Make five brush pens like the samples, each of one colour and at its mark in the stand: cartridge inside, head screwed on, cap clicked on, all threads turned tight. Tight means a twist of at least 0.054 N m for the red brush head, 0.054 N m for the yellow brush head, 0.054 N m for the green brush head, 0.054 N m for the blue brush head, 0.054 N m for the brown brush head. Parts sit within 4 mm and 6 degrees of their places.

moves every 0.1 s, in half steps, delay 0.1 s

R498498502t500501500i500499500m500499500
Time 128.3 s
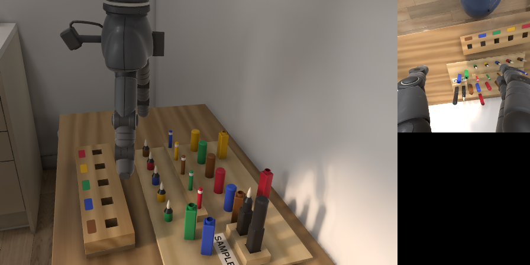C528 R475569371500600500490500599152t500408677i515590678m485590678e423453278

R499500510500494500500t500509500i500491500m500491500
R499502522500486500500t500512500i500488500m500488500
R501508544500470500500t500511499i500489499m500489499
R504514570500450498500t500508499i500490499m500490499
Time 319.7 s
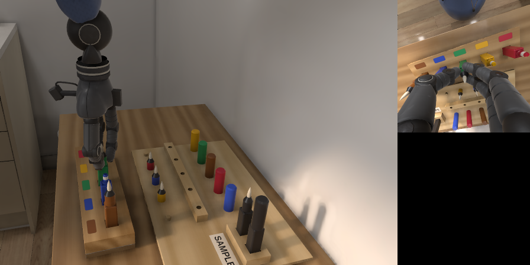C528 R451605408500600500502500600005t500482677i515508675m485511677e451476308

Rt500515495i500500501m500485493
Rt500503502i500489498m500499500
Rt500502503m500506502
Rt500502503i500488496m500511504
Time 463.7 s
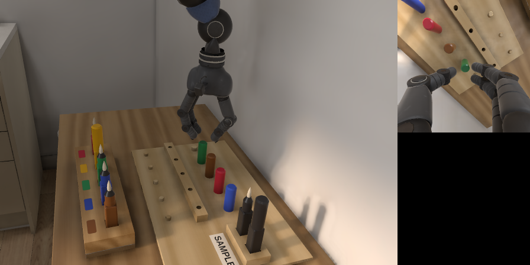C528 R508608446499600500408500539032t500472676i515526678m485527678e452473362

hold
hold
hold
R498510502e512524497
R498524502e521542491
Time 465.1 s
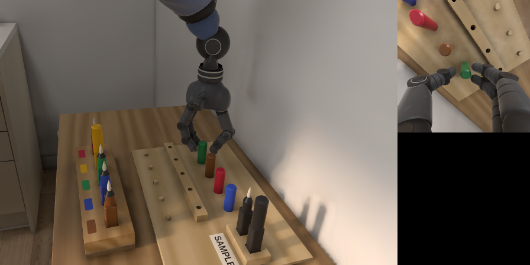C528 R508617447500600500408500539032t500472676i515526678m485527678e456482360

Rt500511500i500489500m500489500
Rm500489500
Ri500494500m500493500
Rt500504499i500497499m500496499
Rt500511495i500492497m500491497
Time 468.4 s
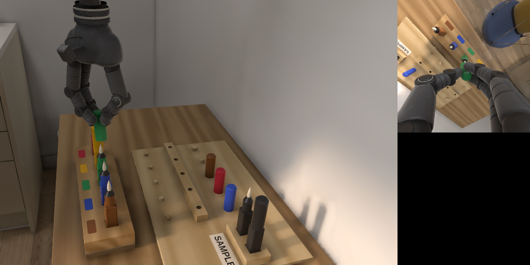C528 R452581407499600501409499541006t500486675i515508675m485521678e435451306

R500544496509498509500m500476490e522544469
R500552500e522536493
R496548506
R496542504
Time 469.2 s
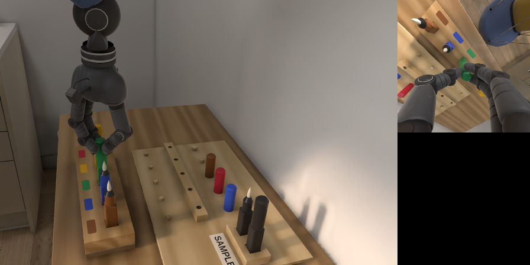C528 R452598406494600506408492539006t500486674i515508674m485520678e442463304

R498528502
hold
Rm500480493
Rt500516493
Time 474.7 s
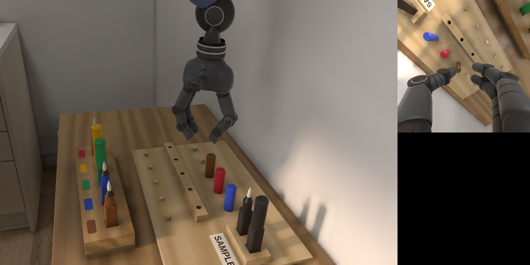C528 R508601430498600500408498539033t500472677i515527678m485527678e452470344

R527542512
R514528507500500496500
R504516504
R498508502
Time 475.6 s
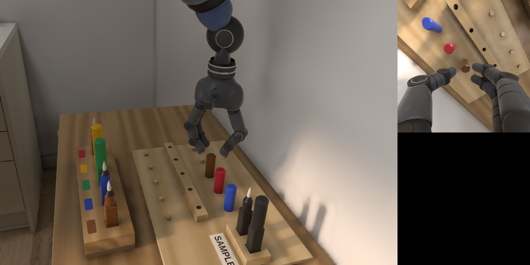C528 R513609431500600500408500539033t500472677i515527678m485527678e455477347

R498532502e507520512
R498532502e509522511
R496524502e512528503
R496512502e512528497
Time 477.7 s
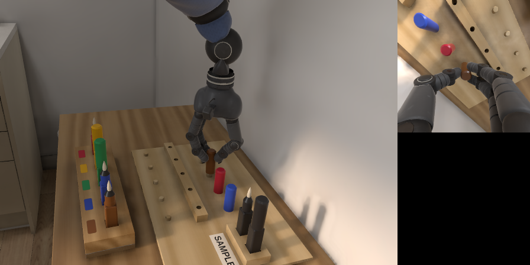C528 R512611430500600500408500539010t500484675i515516677m485518677e455476343

R434424430
R429434423e465446412
R425440421
R425444421
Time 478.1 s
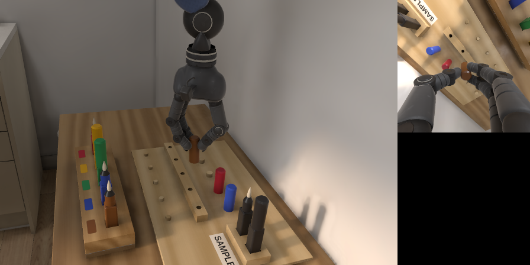C528 R500598417501600501408501539010t500484675i515516677m485518677e449466327

R423446419498502502500
R421448415e452464409
R421452415e448468409
R421458417e448476409
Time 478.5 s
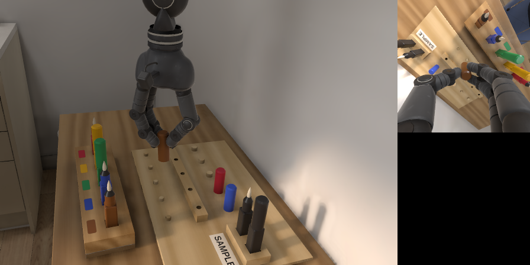C528 R482585396501600500408501540010t500484675i515516677m485518677e436455300

R426468425e453486417
R438480434e460494429
R453494453e473502448
R468504470e486506467
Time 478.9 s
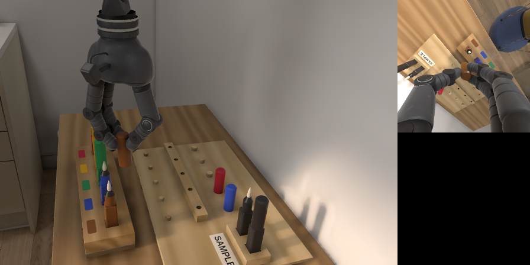C528 R467579380501600500408501540010t500484675i515516677m485518677e426453284

R483508485
R492506496
R494504500
hold
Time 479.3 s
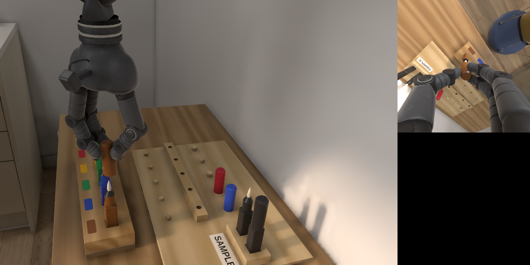C528 R464581377500600500408500540010t500484675i515516677m485518677e426453282

hold
hold
R498514500504500504500
R496534498506500506500
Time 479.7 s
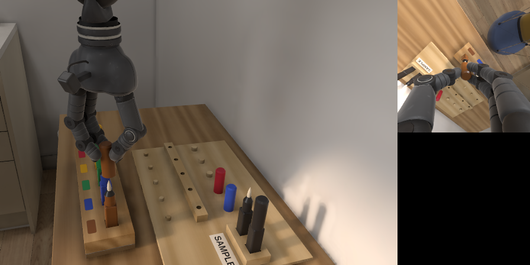C528 R464582376499600501408499540010t500484675i515516677m485518677e426455281

R498546498
R498548502e520528497
R498546504e520526499
R496540504e518526499
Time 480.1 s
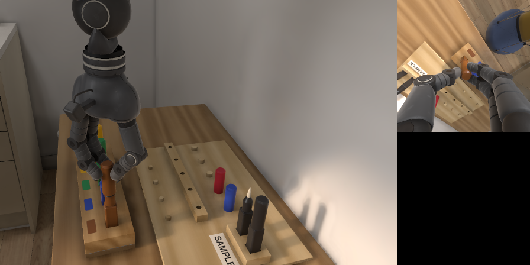C528 R464592376497600502408496540010t500484675i515516677m485518677e430460280

R498534502e514520497
R498528500
R498522500
R496526500
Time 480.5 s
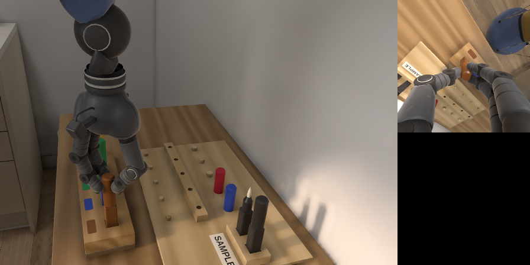C528 R464598376497600503408497540009t500484675i515515676m485517677e433464281

R498524500
hold
hold
hold
R496502502
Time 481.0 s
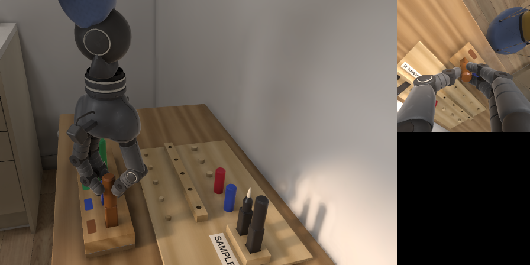C528 R464599376497600503408496540009t500484675i515514676m485517676e434465281

R496488502
R496480502
R496474502
R496480502
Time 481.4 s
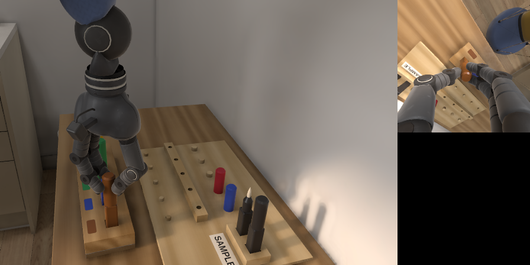C528 R464597376497600503408496540009t500484675i515514676m485517677e432463281

hold
hold
hold
R498506502
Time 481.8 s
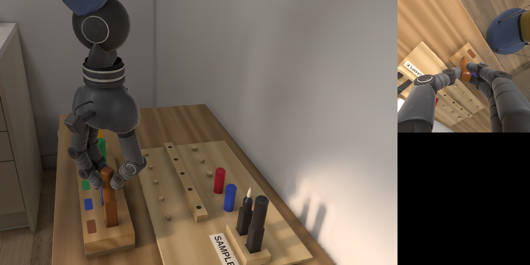C528 R464595376497600502408496540009t500484675i515514676m485517677e432463281

R498514502e506508500
R498516502e508510500
R498512500e506510498
R498506502
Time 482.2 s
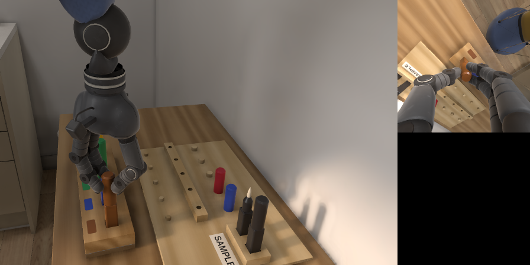C528 R464598376497600502408496540009t500484675i515514676m485517677e433464281

R498502502
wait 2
Rt500510496i500494498m500492498
Rt500499500i500499500m500499500
Rt500499500i500501500m500501500
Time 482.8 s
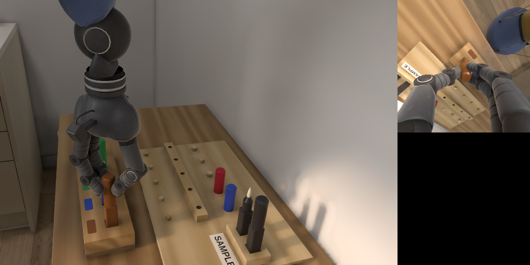C528 R464599376497600503408496540010t500483675i515514676m485518677e433464281

Rt500498500i500503500m500503500
Rt500497500i500504500m500504500
Rt500492500i500509501m500507500
Rt500491501i500511502m500508501
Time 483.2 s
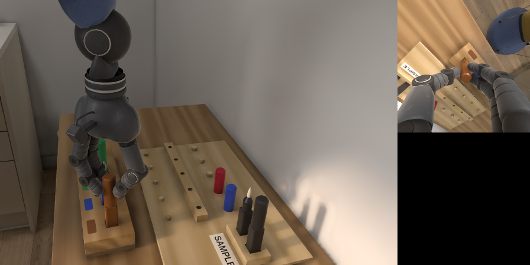C528 R464599376497600502409496540020t500478676i515519676m485522677e433464281

Ri500508501m500504501
Ri500504501
hold
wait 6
R498486502
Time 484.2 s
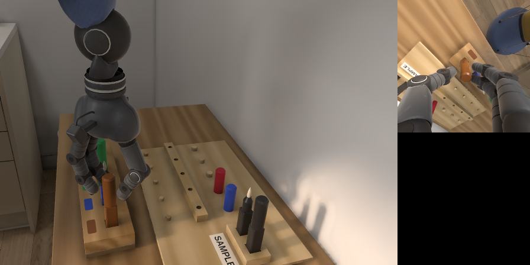C528 R464599376497600502408497540032t500472676i515527678m485527678e433464281

R498468502
R500440502
R504412504e466458494
R531420516e481462515
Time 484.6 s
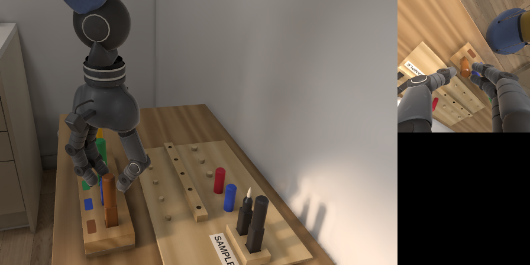C528 R464590376497600502408497540032t500472676i515527678m485527678e428458280

R574464535e519488547
R605508547498498500500e548512571
R611530549498498498500e555524578
R607536547498500496500e553530577
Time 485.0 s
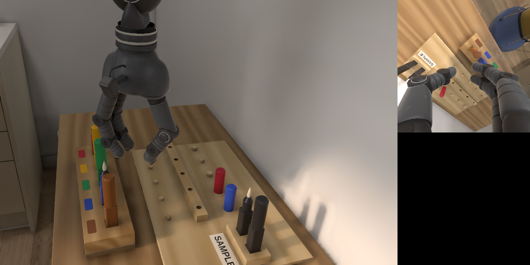C528 R478584382497600502408496540032t500472676i515527678m485527678e433457290

R603538544498500496500e553536579
R600542542498500496500e553542579
R599546544e551546579
R592552542498500496500e552566565
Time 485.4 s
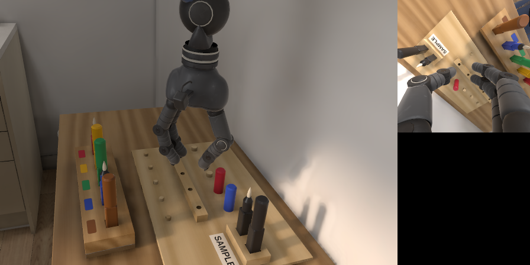C528 R504594393498600501408497540032t500472676i515527678m485527678e446466312

R580554535e551580549
R561552526
R539542516500500496500
R519528511
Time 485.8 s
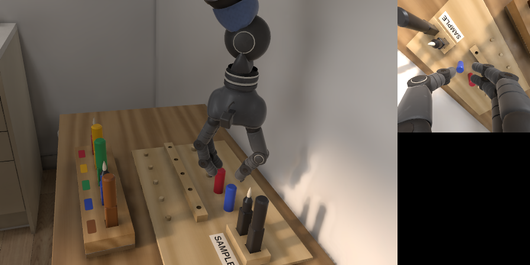C528 R521605400498600500408498540032t500472676i515527678m485526678e454478322

R508516506
R502508502
hold
hold
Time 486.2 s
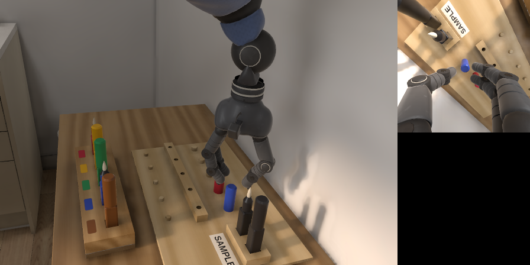C528 R523609401499600500408499539032t500472676i515527678m485526678e455480323

hold
R498510502
R498522502
R498530502
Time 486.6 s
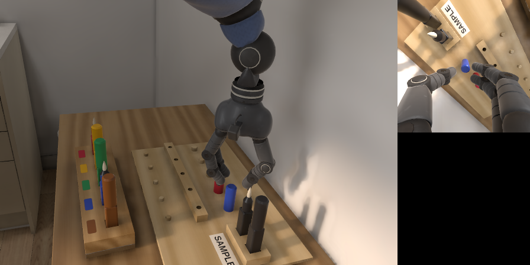C528 R523611401499600500408499539032t500472676i515527678m485526678e456482323

R498530502
R498522502
R498512500e508524498
Re506520496
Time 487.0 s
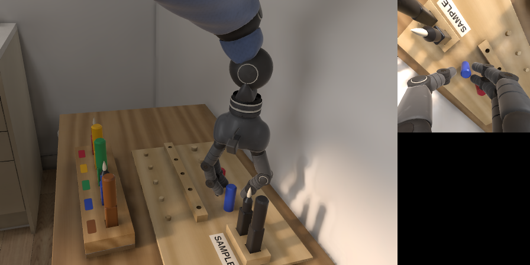C528 R523616401499600500408499539032t500472676i515527678m485526678e457485323

R498498502
hold
R498498502
Rt500504500i500496500m500496500
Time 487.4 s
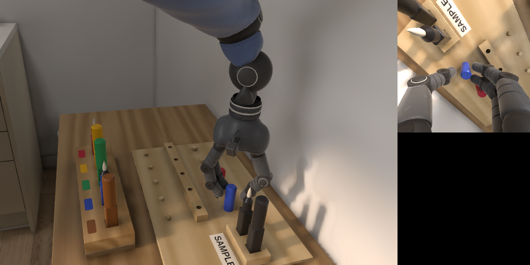C528 R523617401499600500408499539032t500472676i515527678m485526678e458487322

Rt500512500i500488500m500488500
Rt500512500i500488500
Rt500502499i500498499m500499499
Rt500508497i500494498m500494498
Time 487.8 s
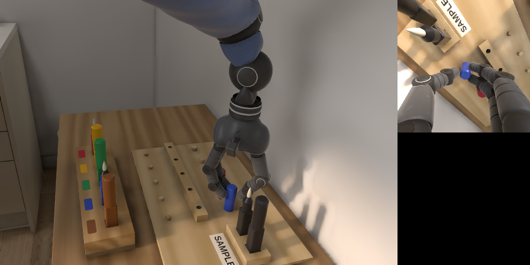C528 R523617401499600500408499539014t500481677i515518679m485518678e458487322

Rt500516493i500489495m500488495
R498494502t500517493i500487495m500486495
R498480502i500488495
R494460502t500516493i500487495m500485494
